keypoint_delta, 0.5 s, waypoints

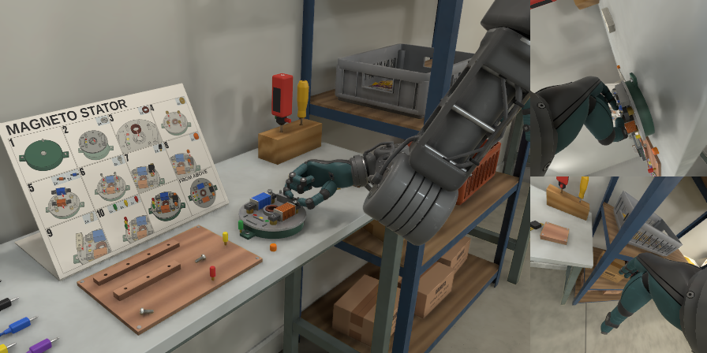R 541 360 1070, 0 100 0, -28 0 96, 96, tips 15 -12 123, 21 106 124, 4 106 125, -13 107 122. L 56 476 936, -76 31 -57, 62 4 -79, 9, tips 17 -30 106, 18 -63 108, 7 -43 72, -10 -40 64. Base. Camera 529, 0 41 91, 100 -1 0

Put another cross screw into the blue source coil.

L488485511502495497507496489t500500500i500500500m500500502r500500502
